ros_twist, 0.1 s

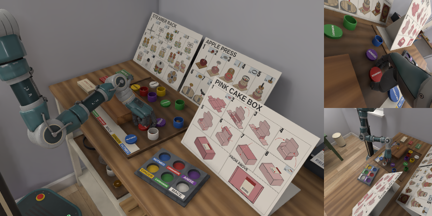R 402 -427 23, -1 -1 -100, 27 -96 1, 50, tips 15 12 124, 23 77 125, 6 77 125, -10 40 66, -21 39 60. Base. Camera -354 -976 812, 68 42 -60, 53 -85 1

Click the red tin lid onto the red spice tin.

twist: {linear: {x: 0.000, y: 0.000, z: 0.000}, angular: {x: 0.00, y: 0.00, z: 0.00}}
gripper: {position: 0.031}
thumb: {thumb_x: 0.000, thumb_y: 0.011, thumb_z: 0.000}
index: {index_x: 0.000, index_y: -0.016, index_z: 0.000}
middle: {middle_x: 0.000, middle_y: -0.019, middle_z: 0.000}
ring: {ring_x: 0.000, ring_y: 0.000, ring_z: 0.000}
little: {little_x: 0.000, little_y: 0.000, little_z: 0.000}
cmd_vel: {linear: {x: 0.000, y: 0.000}, angular: {z: 0.00}}
